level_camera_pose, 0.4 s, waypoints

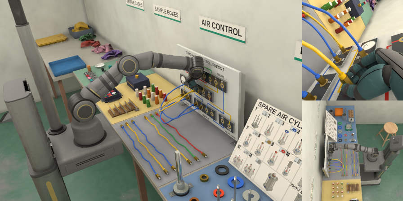R 141 697 1353, 26 96 11, -37 0 93, 9, tips 12 30 103, 18 51 105, 3 52 105. Base. Camera 881, -6 48 88, 99 12 0
R535674588526596511463500593009t500500500i500500500m500500500 B500500500

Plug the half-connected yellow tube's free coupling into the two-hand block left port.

R536674589526596511461500592000t504530485i499479490m500489495
